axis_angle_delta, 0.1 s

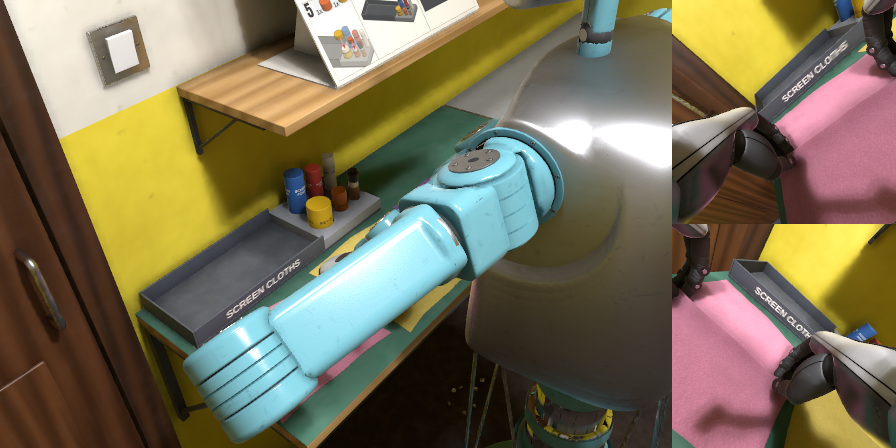R 372 164 16, 2 6 -100, 100 -1 1, 1, tips 16 43 122, 21 58 124, 4 60 125. L 385 356 16, 12 -5 -99, -99 2 -12, 0, tips 16 -42 122, 21 -57 124, 4 -57 124. Base. Camera -217 738 813, 57 -57 -60, -75 -66 -9

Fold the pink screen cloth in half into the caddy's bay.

right position: 0.1 -0.1 -0.2; rotation: -0.79 -0.38 -0.48 0.2; gripper: 0.0; thumb: 0.2 1.6 -0.7; index: -0.1 -1.1 -0.4; middle: 0.0 -0.6 -0.2
left position: 0.3 0.0 0.0; rotation: 0.15 -0.99 0.00 1.1; gripper: 1.8; thumb: -0.1 1.2 0.3; index: 0.1 -0.5 0.1; middle: 0.0 -0.5 0.1
base: 0.0 0.0 0.0
